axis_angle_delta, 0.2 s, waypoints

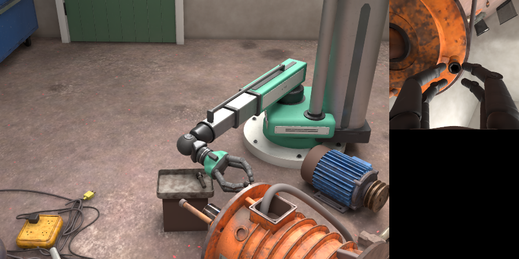R 270 749 307, -77 62 -14, -60 -65 47, 28, tips 19 -22 147, 18 22 146, -18 22 146, -18 -22 147. Camera 349 1907 1184, 6 -86 -51, -100 -6 -1

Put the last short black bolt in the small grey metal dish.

position: 0.3 0.6 -0.4; rotation: -0.83 0.55 0.04 24.5; gripper: 2.8; thumb: 0.0 -0.1 0.0; index: 0.0 -0.1 0.0; middle: 0.0 0.0 0.0; ring: 0.0 0.1 0.0
